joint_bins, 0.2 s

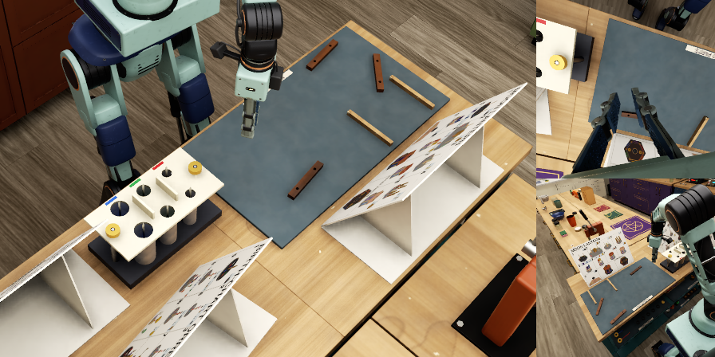R joints -42 27 -59 110 27 57 112, 469 -39 173, 1 -1 -100, -64 77 -1, 24. Torso joints 406. Base. Camera 1296 -801 1539, -41 42 -81, 62 78 9

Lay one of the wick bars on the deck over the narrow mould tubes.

116 125 138 132 124 122 118 45 128 128 128 128
